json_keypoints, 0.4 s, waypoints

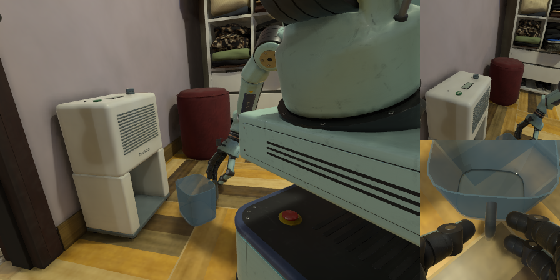R 643 48 130, -3 55 -84, 100 5 0, 34, tips 0 -29 177, 15 28 178, -15 28 178. L 356 498 712, 88 -48 -7, -46 -87 16, 152, tips 0 92 177, 15 -91 178, -15 -91 178. Camera -120 468 579, 84 -44 -30, -48 -87 -7
{"right": {"points": [646.9, -17.9, 230.2, 616.3, 46.3, 129.9, 670.3, 48.9, 129.6], "thumb": [0.0, -28.8, 176.6], "index": [15.2, 27.9, 178.0], "middle": [-15.2, 27.6, 178.1]}, "left": {"points": [250.8, 554.9, 720.5, 316.0, 422.5, 725.7, 395.7, 572.7, 698.4], "thumb": [0.0, 92.1, 176.5], "index": [15.2, -90.6, 178.0], "middle": [-15.2, -90.6, 178.0]}}

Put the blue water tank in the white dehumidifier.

{"right": {"points": [646.6, -15.2, 187.3, 624.3, 49.6, 86.8, 663.4, 51.3, 86.9], "thumb": [0.0, -20.6, 176.6], "index": [15.2, 19.8, 178.0], "middle": [-15.2, 19.5, 178.1]}, "left": {"points": [250.7, 554.8, 720.8, 315.9, 422.3, 726.0, 395.7, 572.6, 698.8]}}
